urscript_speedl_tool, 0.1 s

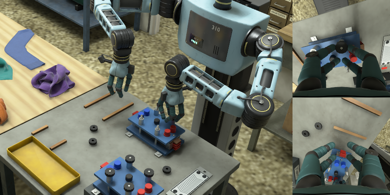R -16 980 1407, 0 100 0, 39 0 92, 27, tips 18 -22 131, 19 22 131, -19 22 131, -19 -21 131. L 176 1014 1308, 0 100 0, 54 0 -84, 25, tips 18 21 131, 19 -20 131, -19 -10 128, -19 10 128. Base. Camera 1125, 5 58 81, 100 -9 0

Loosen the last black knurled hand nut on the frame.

speedl(in_tool([0.000, 0.000, 0.000, 0.00, 0.00, 0.00]), a=5) # right
rq_move(191) # right
set_thumb([0.000, 0.000, 0.000]) # right
set_index([0.000, 0.000, 0.000]) # right
set_middle([0.000, 0.000, 0.000]) # right
set_ring([0.000, 0.000, 0.000]) # right
speedl(in_tool([0.008, -0.037, 0.000, -0.01, 0.01, 2.21]), a=5) # left
rq_move(185) # left
set_thumb([0.000, 0.025, 0.002]) # left
set_index([0.000, -0.025, 0.001]) # left
set_middle([0.000, -0.021, 0.008]) # left
set_ring([0.000, 0.021, 0.008]) # left
set_base([0.000, 0.000, 0.00])
